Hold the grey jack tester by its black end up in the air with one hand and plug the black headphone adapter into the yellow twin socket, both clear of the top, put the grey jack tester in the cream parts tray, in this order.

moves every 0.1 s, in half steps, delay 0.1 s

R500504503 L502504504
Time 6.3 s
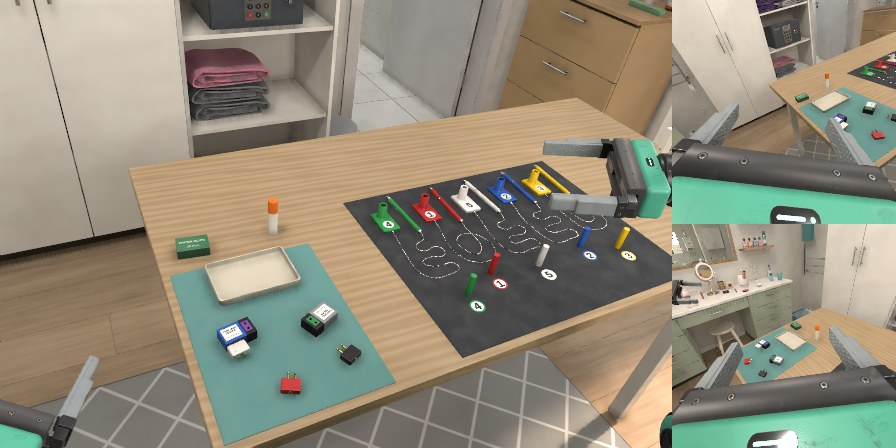C539 R577593398404515522520490597110e640669349 L434608330496519598592539497110e462677237

R497506503498502499500 L506506511498502499500
R493514502498502496493 L516512519496504499493
R484524500494506492500 L531524535489508498500
R476534495492508488494 L548536552484512497487
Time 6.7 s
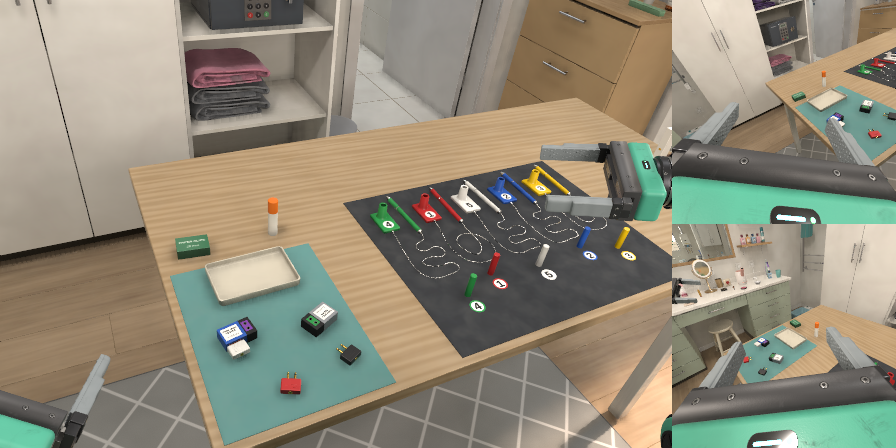C539 R575595398404518523521491597103e641670349 L436610332498521598592538494110e461677237

R471542494492510485500 L560542562481514494500
R470546492489512482495 L566544565478514494481
R468546491489512482500e500504494 L567546566480516496500
R468546491489512482494e494504495 L566548568480516496494e482492532
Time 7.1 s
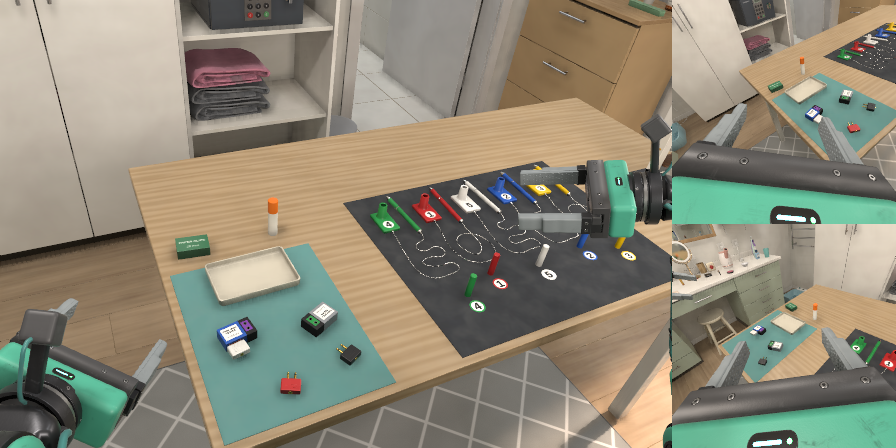C539 R569604396409531529529495596092e642671347 L450619346509536593592533479091e456674242

R468546491489512482500 L566546568478516494500e482492542
R470548492489512482494 L567546566478516494494e482492548
R470546492489512482500 L567546566478516494500e485492551
R468546491489512482495 L567544566480516493494e492492554
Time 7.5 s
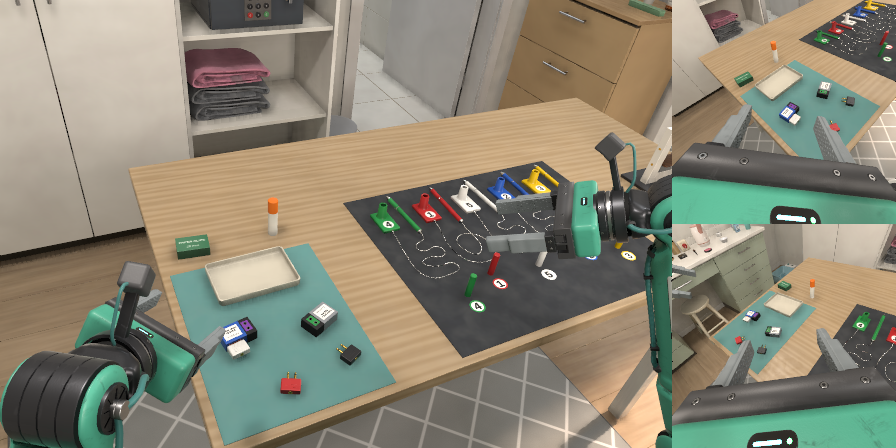C539 R562614393417545534537498593080e639672347 L465629360521549584590525463079e451673254

R468546491490512484500 L566544565480516493500e500494558
R469546489490510484494 L566546565478516494494e506496563
R469544489489510482500e490492512 L567546566478516494500e510496567
R468544491489512482495e504484522 L567544566480516496494e515494566
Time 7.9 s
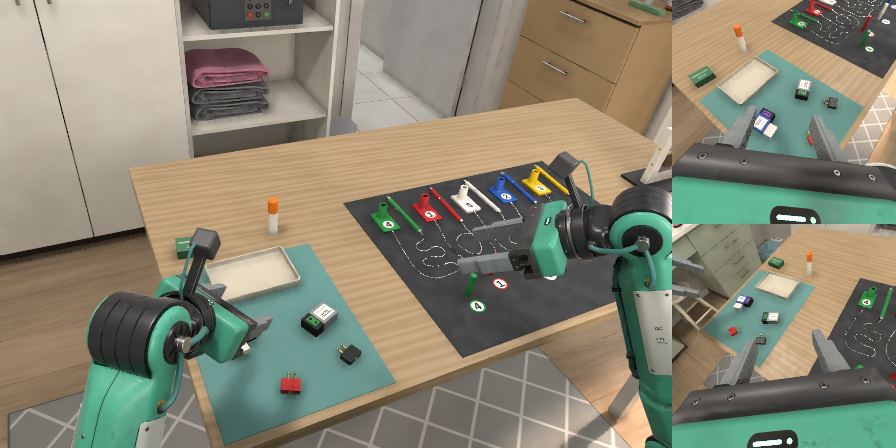C539 R554625390429559537546500589069e635671348 L481640376534562570584513448067e453671274

R469546489489512482500e510478528 L564544564480516496500e520496562
R471546488489512482494e508476528 L561546561481516494497e524496558
R469546489489512482500e502476531 L552550553485512495500e525502538
R468544488489512482495e497474531 L538556541491506498500
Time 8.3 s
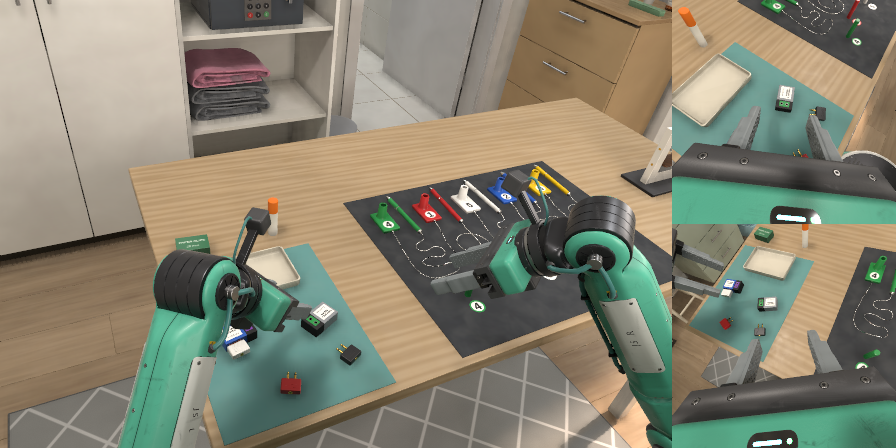C539 R548633388440570538554501584058e637668352 L493648387543569558579503438058e457670286

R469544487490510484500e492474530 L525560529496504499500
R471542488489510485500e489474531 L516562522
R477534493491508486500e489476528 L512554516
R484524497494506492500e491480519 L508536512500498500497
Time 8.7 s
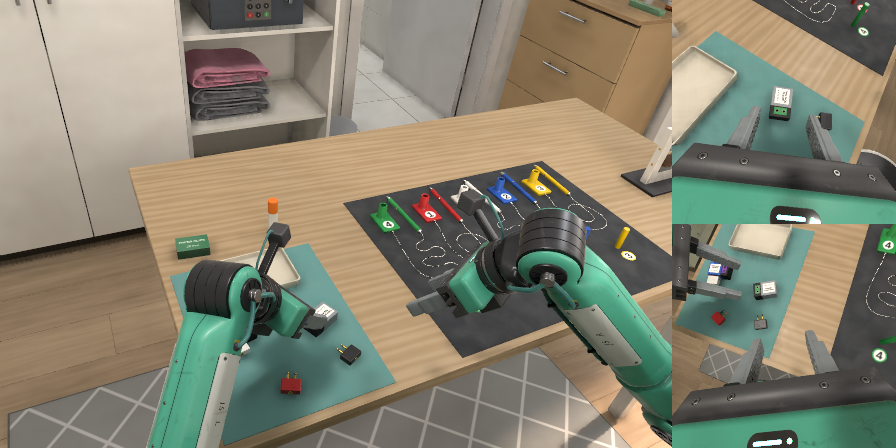C539 R541642385452580537561500579053e636662359 L498661393545571554577500436058e462672288

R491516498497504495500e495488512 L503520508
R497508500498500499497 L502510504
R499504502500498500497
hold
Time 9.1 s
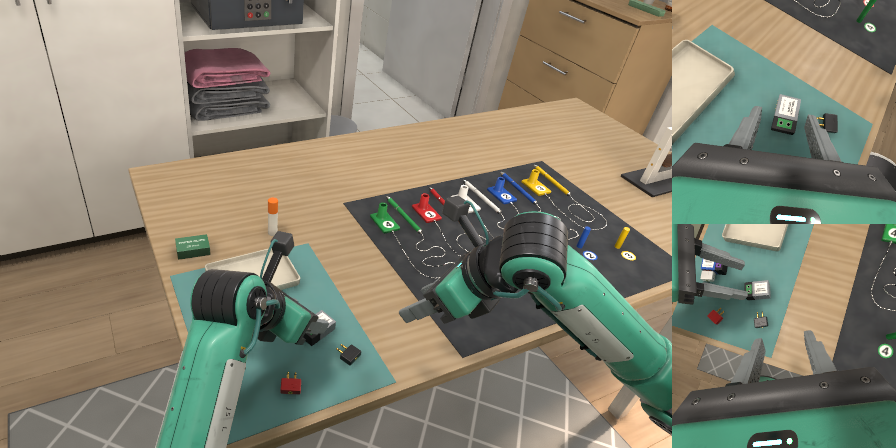C539 R540644384455582536562500578050e635659361 L499664394545571555578500437055e464673287

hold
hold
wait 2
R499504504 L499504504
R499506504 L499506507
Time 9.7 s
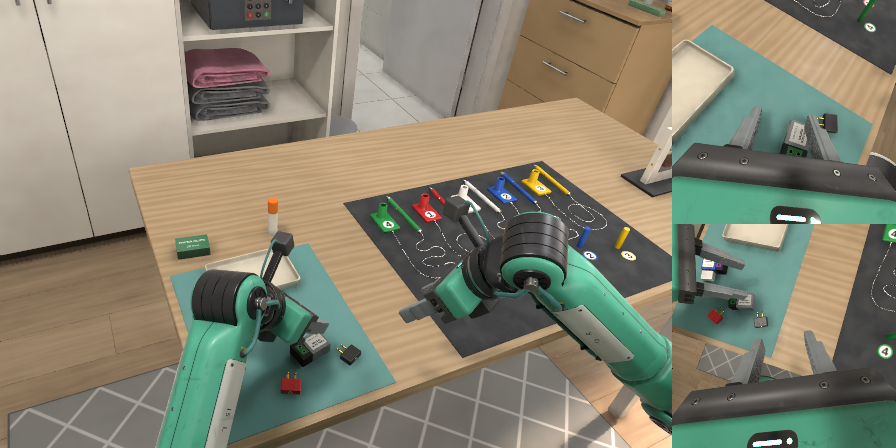C539 R540644384455582536562500578050e635659361 L499664394544571555578500437055e464673287

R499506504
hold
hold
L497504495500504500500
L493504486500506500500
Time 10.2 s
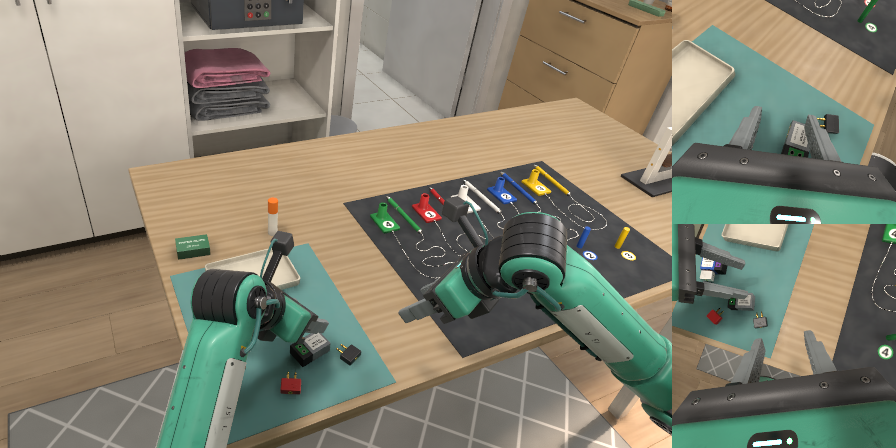C539 R540645385455582536562500578050e635660361 L499665394545571555577500437055e463673287

L490504472500510500500
L486504461500514500500
L484504457500516500500
L484506460498516499500
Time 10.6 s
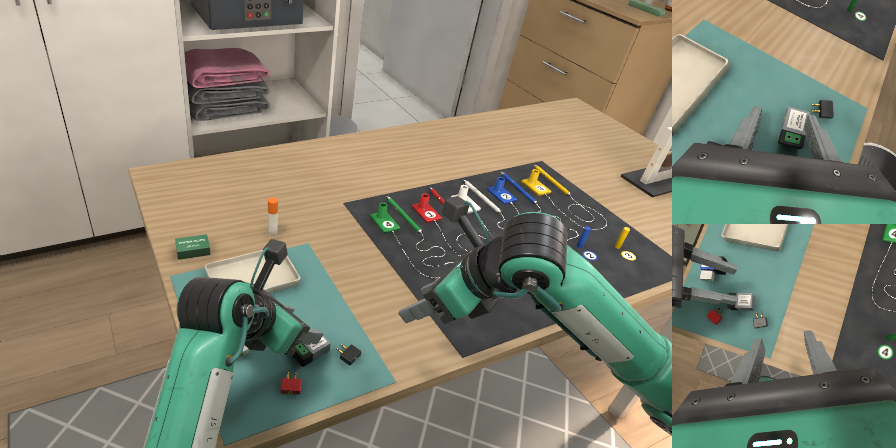C539 R540645385455582536562500578050e635660361 L497665387549571551572501430055e459673281

L489504470498512499500
L492504482500508500500
L495504493
hold
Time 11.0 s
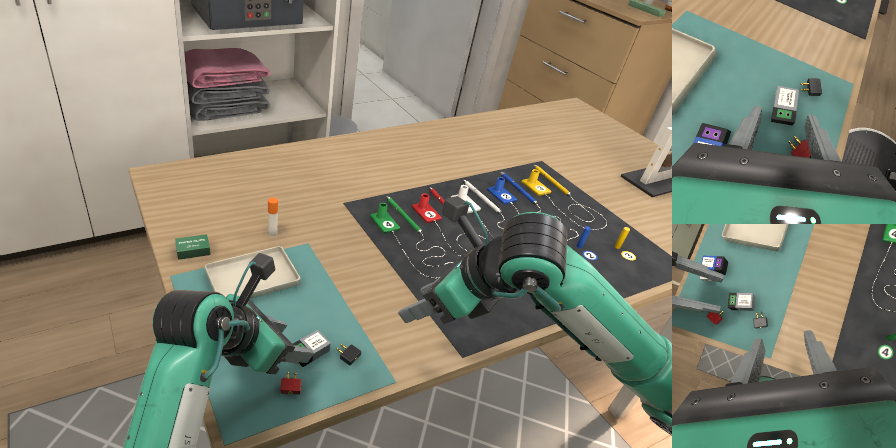C539 R540645385455582536562500578050e635660361 L494665381553570547566501425055e456672277

hold
hold
L503512505e503506487
L505520507e506508487
L506528508497500500500e504508483
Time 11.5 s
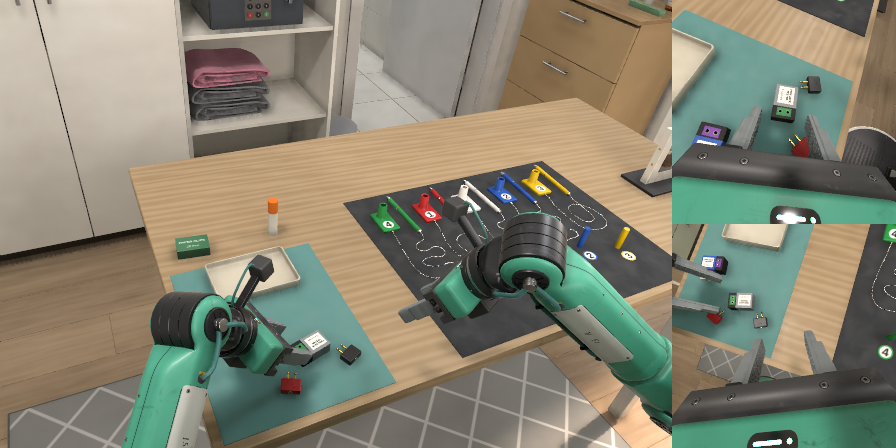C539 R540645385455582536562500578050e635660361 L495666381553571547566500425055e457673277

L508534509e506508481
L506530508500502500500e506508481
L505522507
L503516505
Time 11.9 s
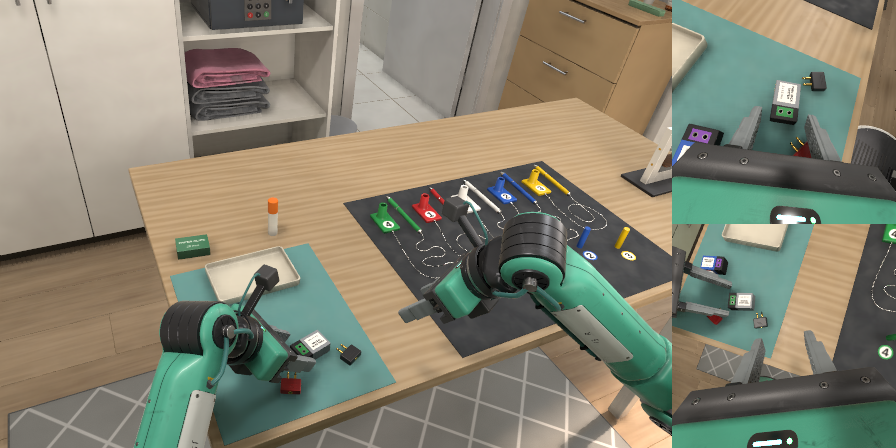C539 R540645385455582536562500578050e635660361 L496671382554571546565500424055e458674277

L503512505
hold
L500504503
hold
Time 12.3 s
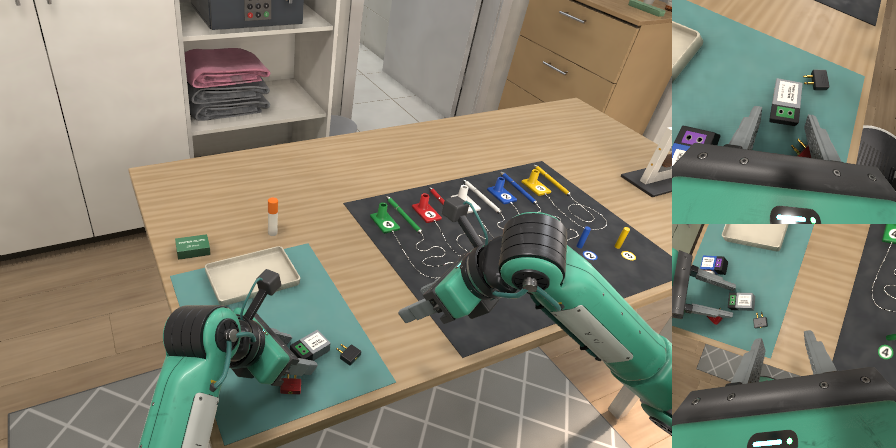C539 R540645385455582536562500578050e635660361 L497674382554571546565500424055e459675276

hold
L500504503500500500460
L500504503500500500460
L500502503500500500460
L500502503500500500490
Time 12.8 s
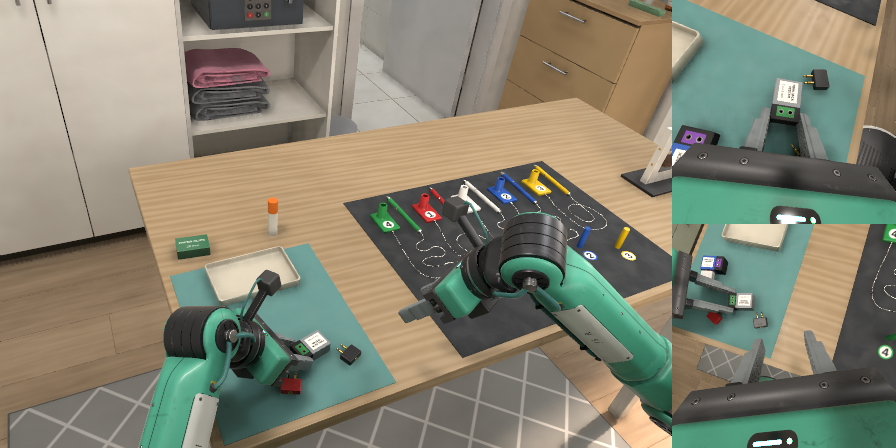C539 R540645385455582536562500578050e635660361 L497674382554571546565500424034e459675276

L500502503500500500490
L500504503500500500490
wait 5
R484506497e495488512 L499492504
R465512491e490476523 L499480504
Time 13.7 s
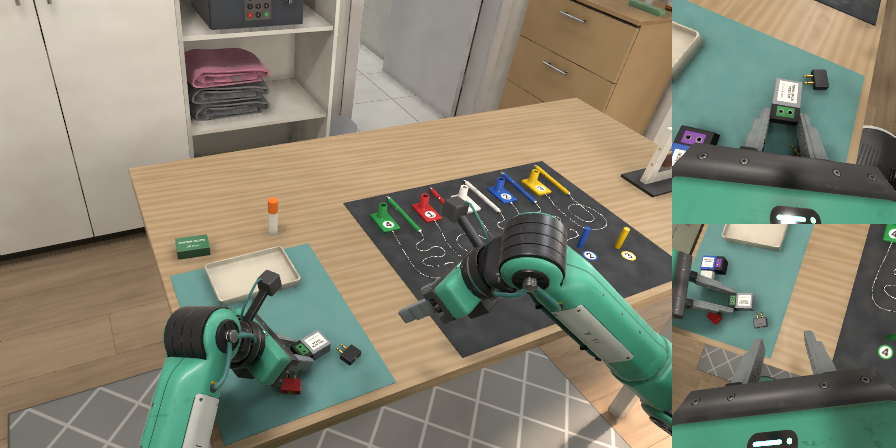C539 R539645384455582536562500578050e635660361 L497673382554571546565500424034e459675276

R445522484500502500500e484462534 L497466503500502503500
R432534481e476458537 L496456505502504504500
R442548487e477480517 L493454508505510510500
R462560498499500502497 L491460511508516515500
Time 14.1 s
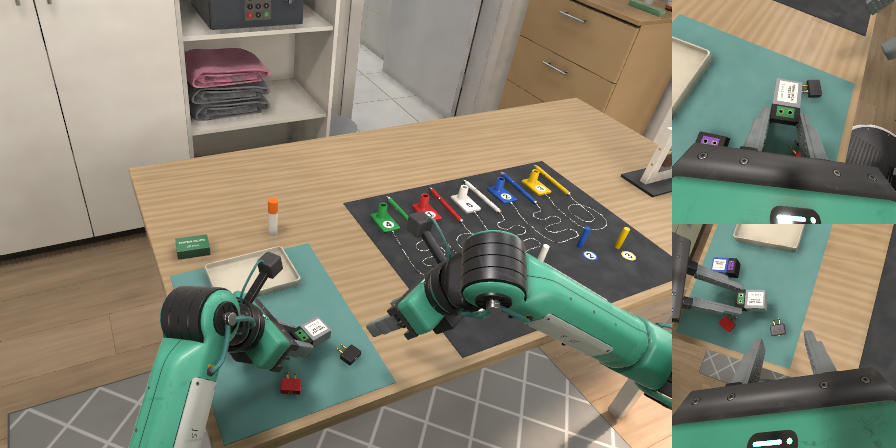C539 R527650381456582537563499578050e632652368 L496664382553572545563503422034e457672280

R475566507 L488466514510520519500
R484562510500500500500 L488470514511522520500
R491546508 L487472515513522522500
R495528506 L485472514513522522500
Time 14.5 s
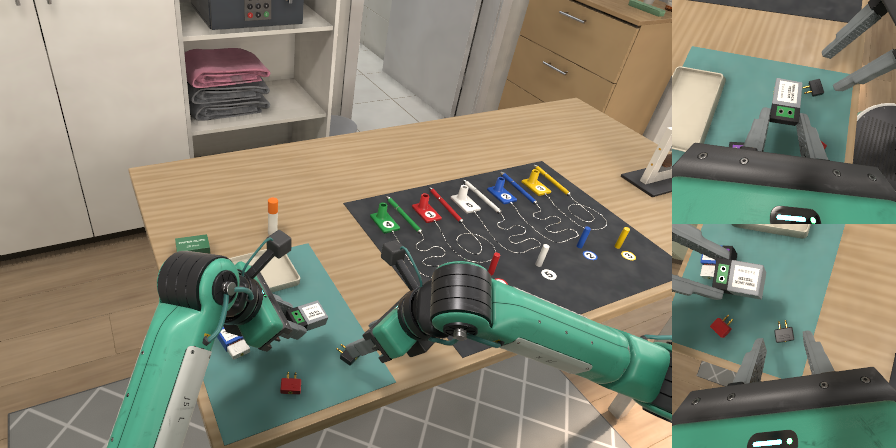C539 R522664382456582536563500577047e630656365 L493655385548576544547520414034e450665288

L485470514513522522500
R500506503 L487472515513522522500
R500504503 L486472517512522523500
L486472517512522523500e478472516
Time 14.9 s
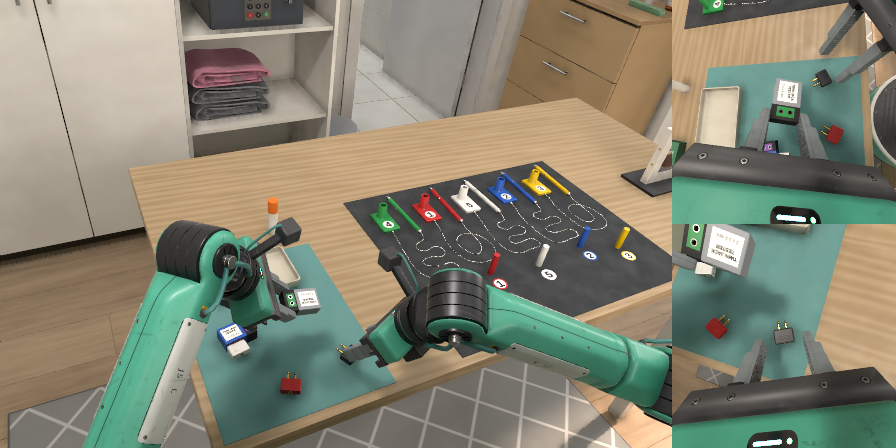C539 R522665382456582536563500577047e631656364 L490648388542580543527535410034e445658293

L486470517513522522500e481474513
L487470515513522522500
L486470517513524522500
L486470517513524522500
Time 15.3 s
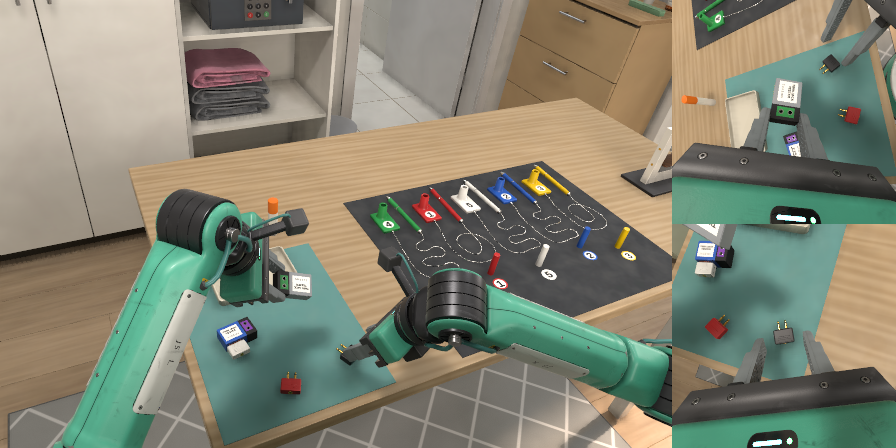C539 R521665382456582536563500577047e631657364 L487641390535582544503546411034e442651298

L488472516511522520500
L490474515511518520500
L491480513508514515500
L492488509505510510500
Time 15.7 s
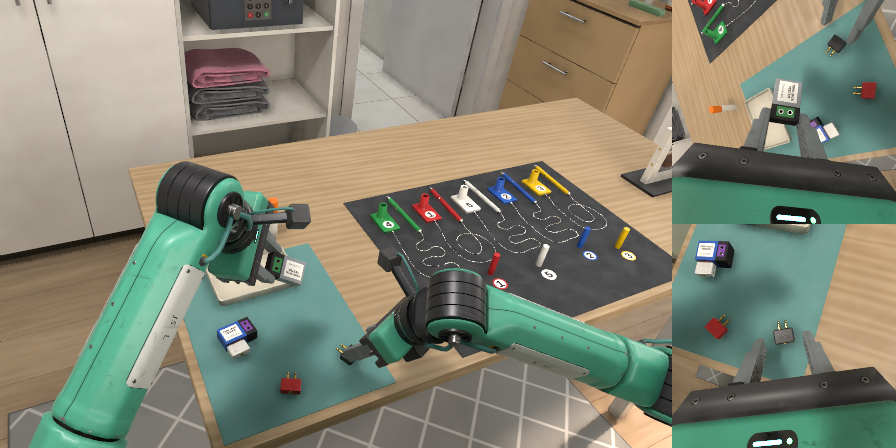C539 R521665382456582536563500577047e631657364 L484635393530583546485552416034e440646301

hold
hold
L502502504
hold
hold
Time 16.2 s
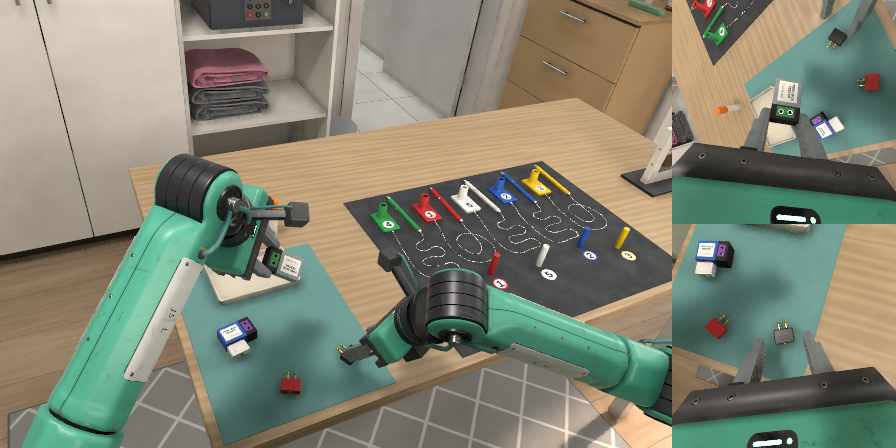C539 R521665382456582536563500577047e631657364 L484634393529584547481553417034e439644302

hold
R497510503
R496518505
R493528505
R492532506500498500500
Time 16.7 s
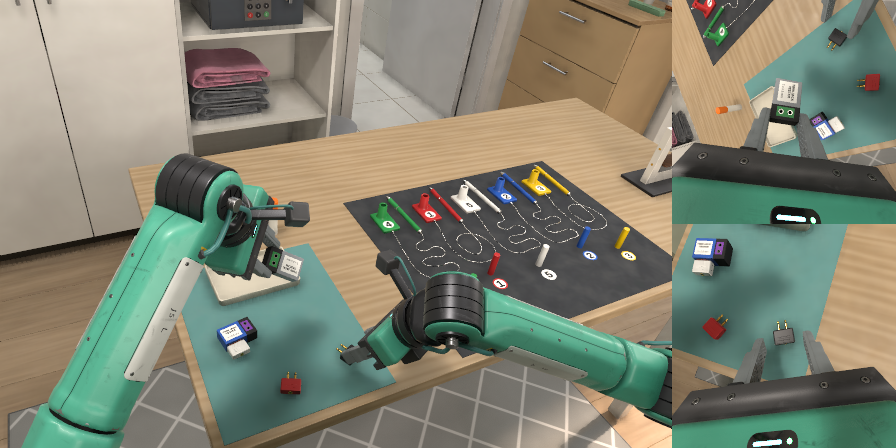C539 R521668382456582536563500577047e630657364 L484634393529584547481553417034e439644302

R493528508
R495522506
R496516505
R499512504
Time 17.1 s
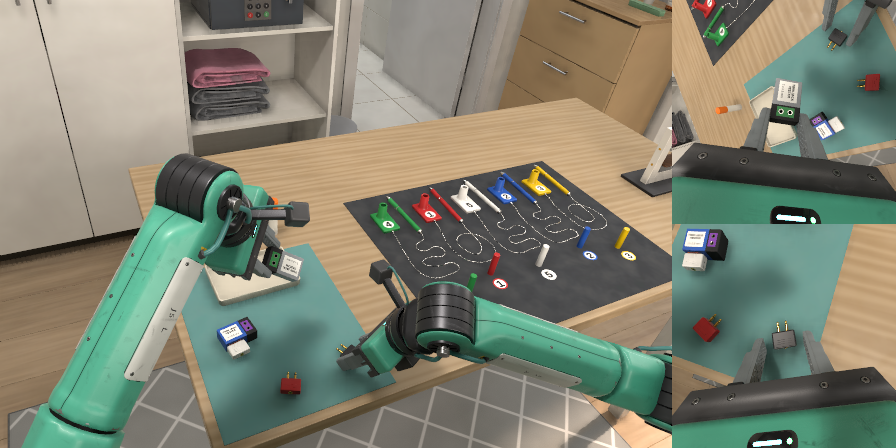C539 R519673383455582536563500578047e630659363 L484634393529584547481553417034e439644302

hold
hold
hold
R500504503499500502460
R500504503499500502460
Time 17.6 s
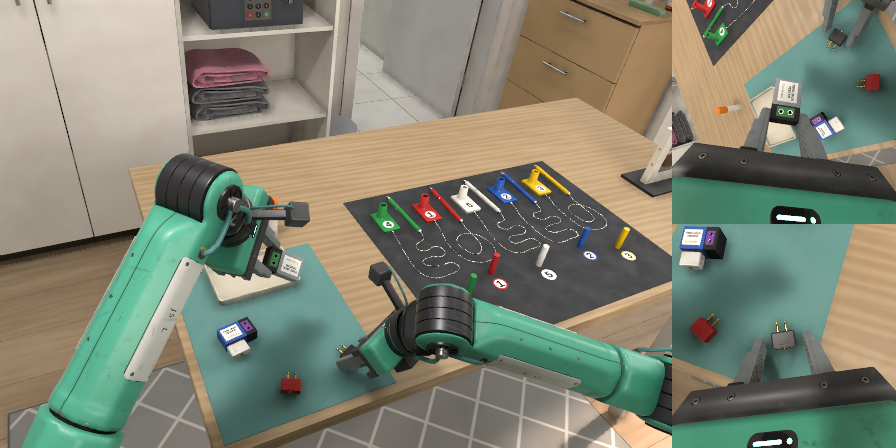C539 R519673383455582536563500578047e631659362 L484634393529584547481553417034e439644302

R499504502500500500460
R499504502500500500490
R500504503500500500490
R500504503500500500490
hold
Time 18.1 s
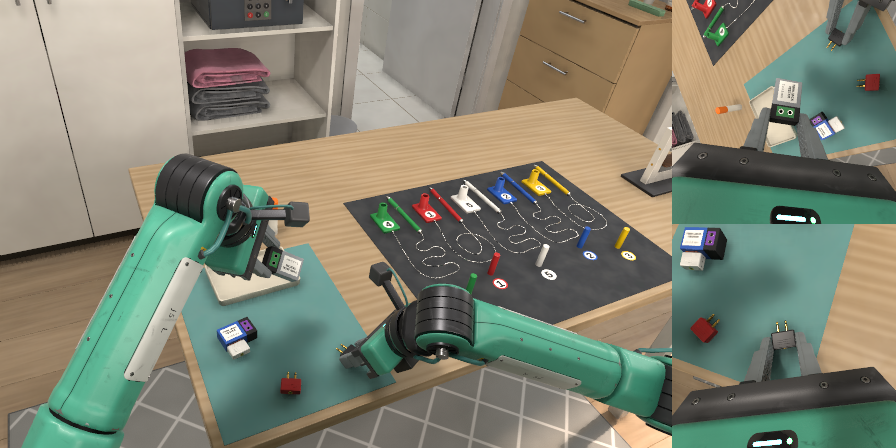C539 R519673383455582536563500578029e631659362 L484634393529584547481553417034e439644302

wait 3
R500494503500498500500
R500482503501496498500
R499468504503490497500
R496460507505486497500
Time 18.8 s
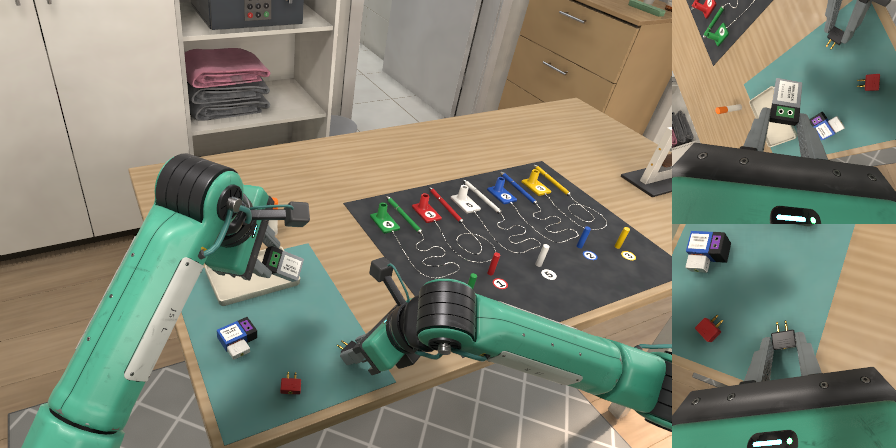C539 R519669383454582535560499580029e630657364 L484634393529584547481553417034e439644302

R495462512508480497500
R491468516510474495500
R491476519512470495500
R492480522512468495500
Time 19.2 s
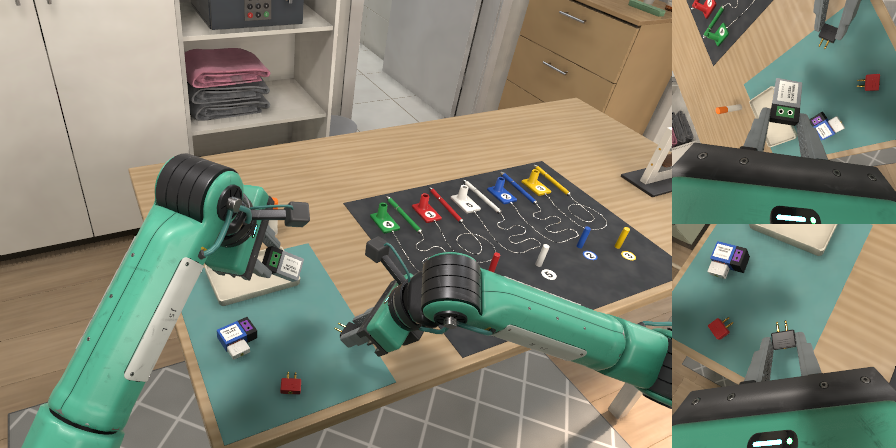C539 R518661386451581533544490589029e630650370 L484634393529584547481553417034e439644302

R490480523512468495500
R489480522512468495500
R490480521514468493500
R490480521514468493500
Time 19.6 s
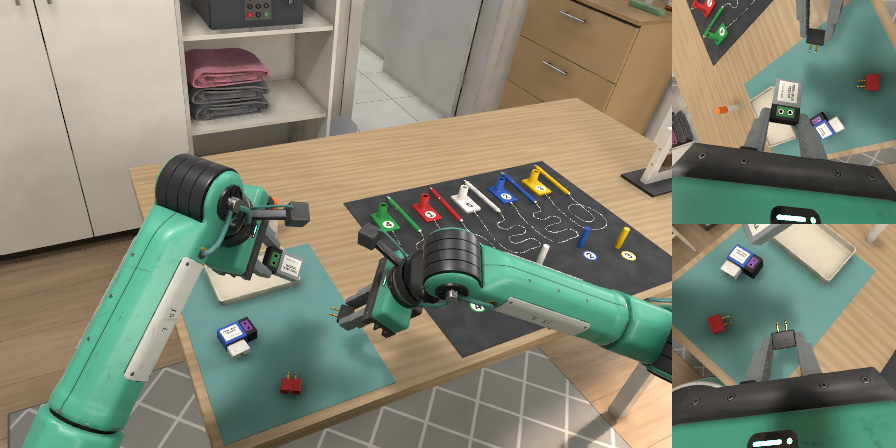C539 R516657390447580529523480595029e631645373 L484634393529584547481553417034e439644302

R490480521512468495500
R490480521512468495500
R492480522512468495500
R492480522514468493500
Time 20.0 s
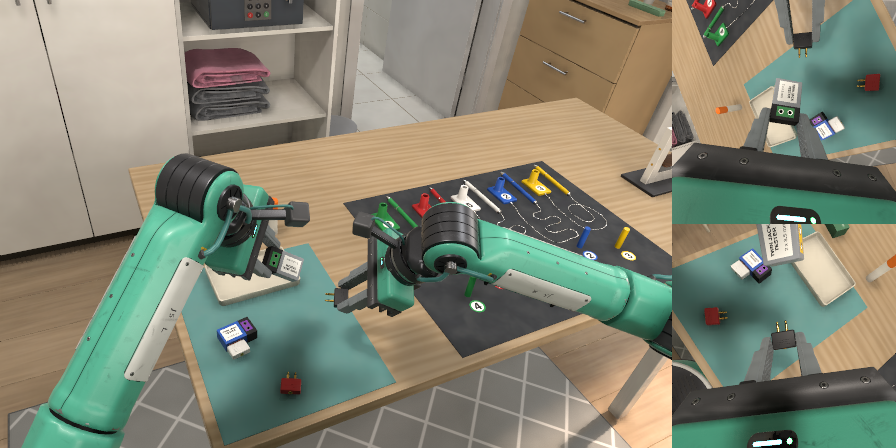C539 R513651394444579524495468595029e631636379 L484634393529584547481553417034e439644302

R492480522514468493500
R490480521512468495500
R492480522512468495500
R492480522514468493500
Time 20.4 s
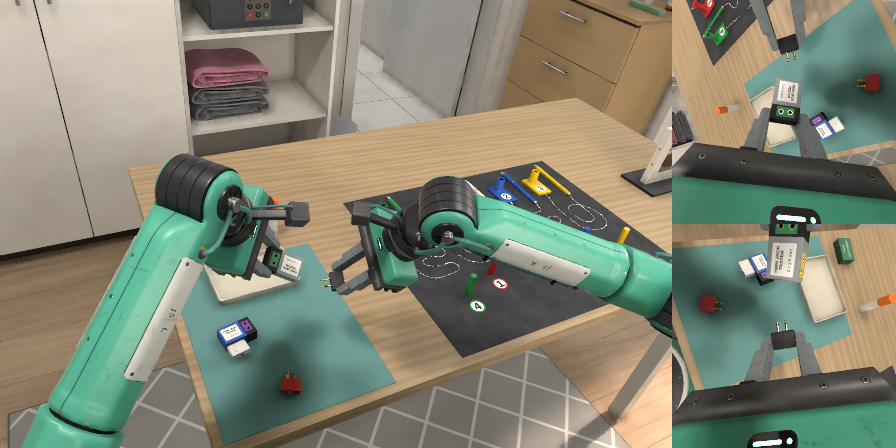C539 R512646399442580518471459587029e630629382 L484634393529584547481553417034e439644302

R490480521514468493500
R490480521512468495500
R492480522512466495500
R492480522514468493500
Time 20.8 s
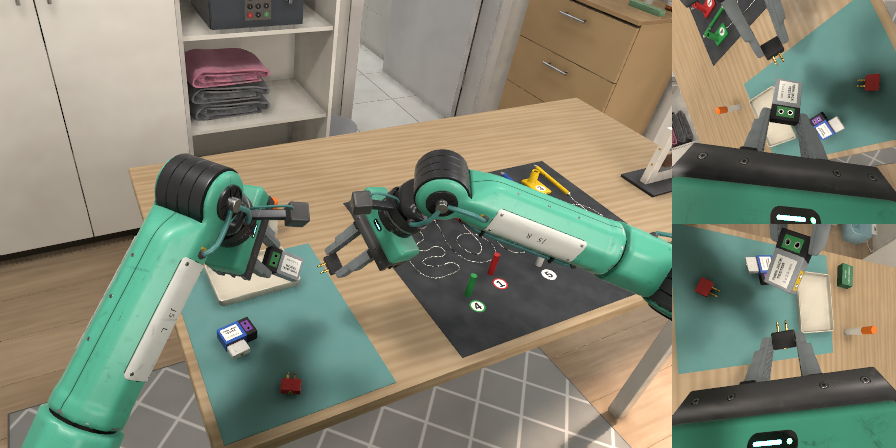C539 R510640403442581512449453572029e628623384 L484634393529584547481553417034e439644302

R493482520514468493500
R492480522512468495500
R492480522512468495500
R492480522514468493500 L502502504
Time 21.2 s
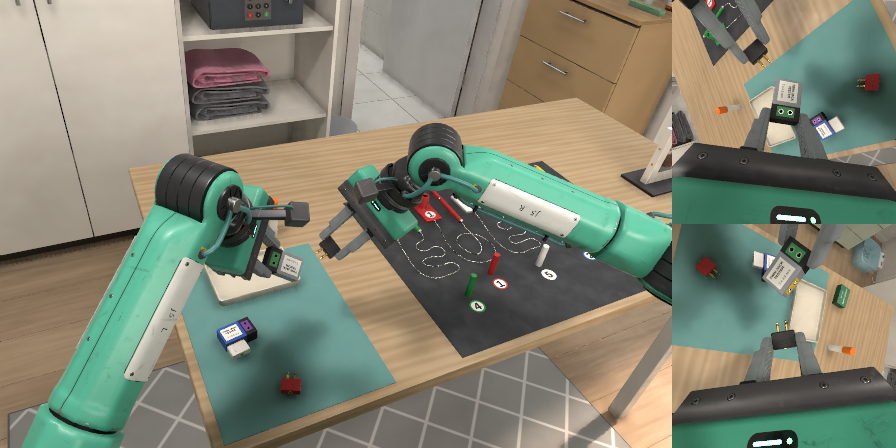C539 R508636407444582506431449552029e624617386 L484634393529584547481553417034e439644302

R492480522514468493500 L512504505
R492480522512468495500 L523506504
R494482522512468495500 L537508506
R493482520514468493500 L546510508e516512509
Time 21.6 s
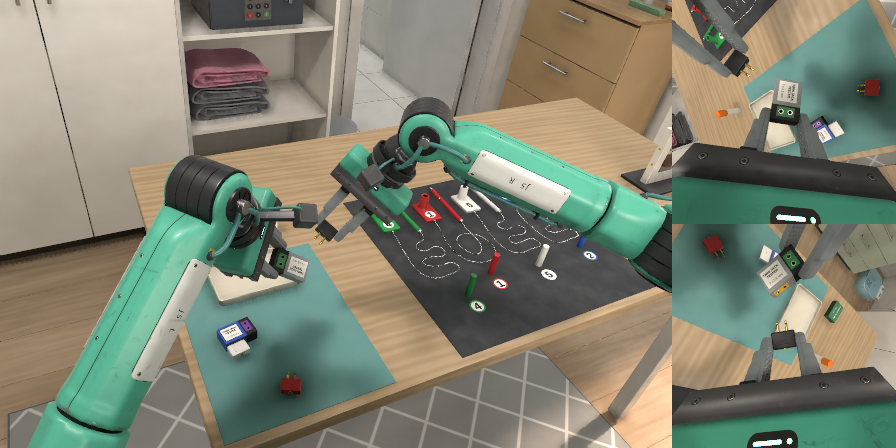C539 R506631411447584501419448527029e619611387 L488635394529584547481553417034e440645303

R493488515514468493500 L537508506
R493496505514468493500 L520506504
R494506492514470496500
R495514485512472495500
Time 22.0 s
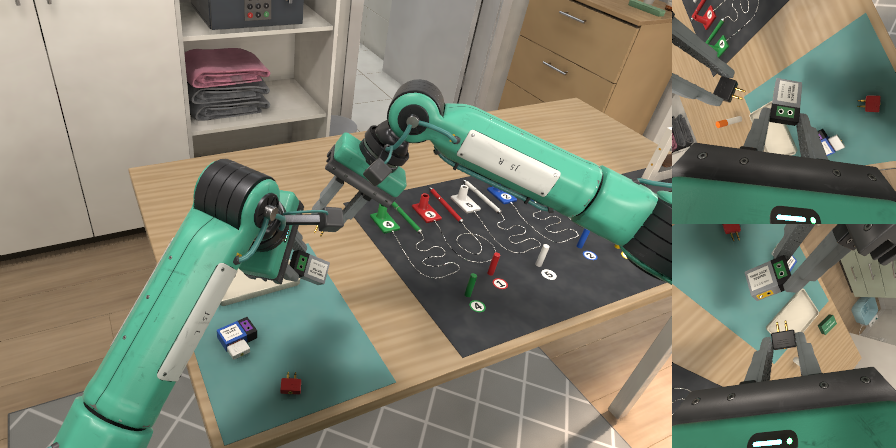C539 R505629411450587498413450501029e615607387 L493636394529584547481553417034e443647305

R496516486510478495500 L502502504
R498510490505486497500
hold
hold
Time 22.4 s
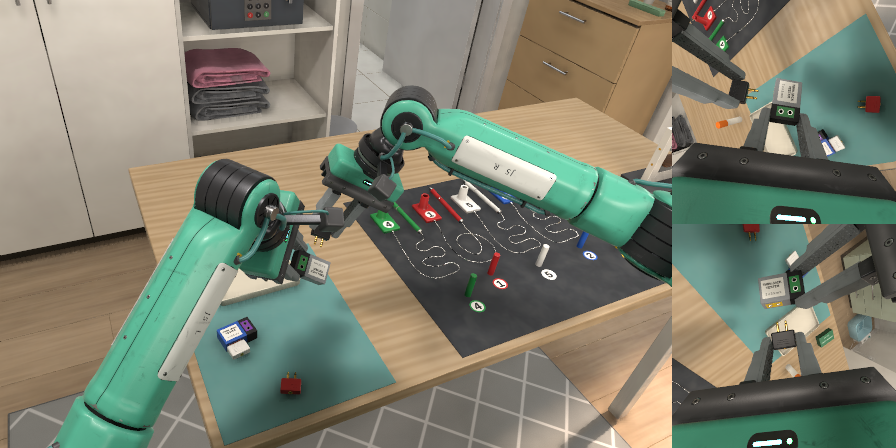C539 R504631408453588497413453488029e615607387 L494636394529584547481553417034e443647305

hold
hold
R501506498
R502508491
R503508487500500503500
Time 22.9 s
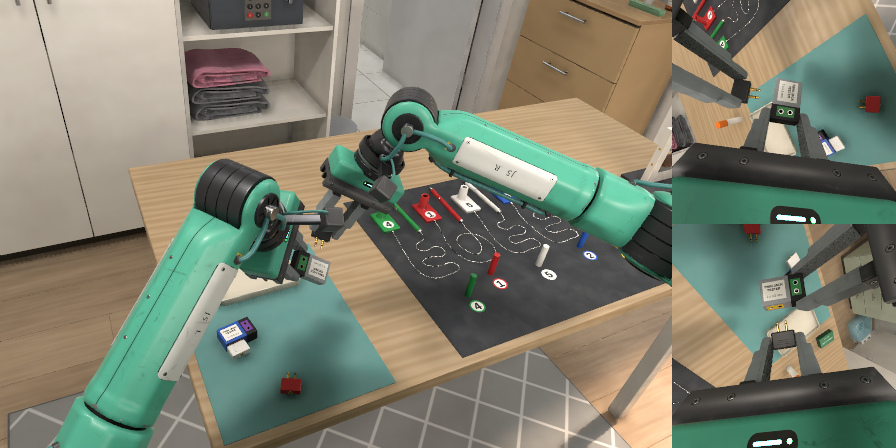C539 R505632407453588497413453489029e615608387 L494636394529584547481553417034e443647305

R505508485
R505508491
R501508496
hold
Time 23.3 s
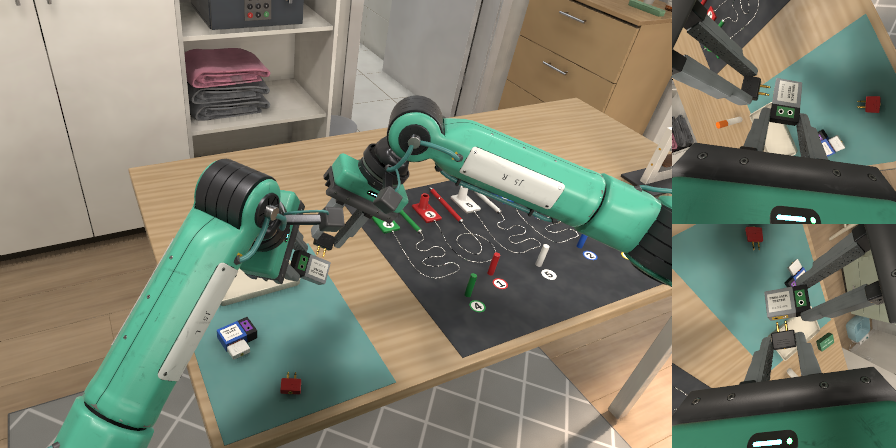C539 R506632404452588497413452489029e617609387 L494636394529584547481553417034e443647305

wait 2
R499504502
R499504502500502500500
R498506499
R497506497
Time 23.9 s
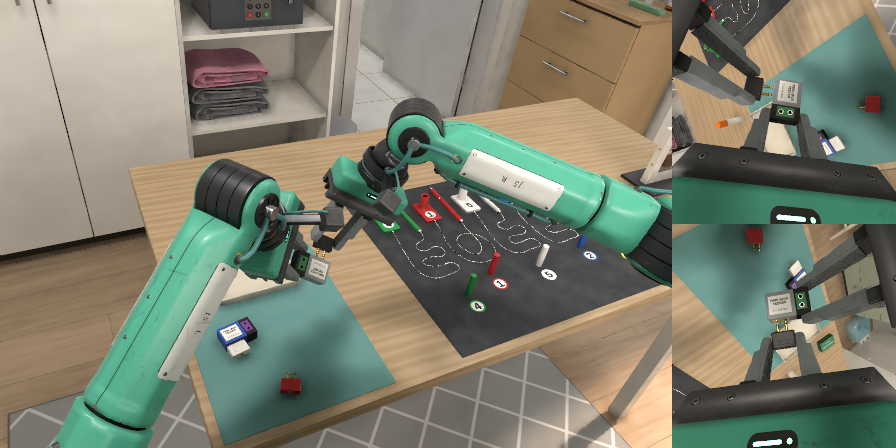C539 R505633403452588498413452489029e618610387 L494636394529584547481553417034e443647305

R498508496499500502500
R497510495
R497510492
R496512489496502502500
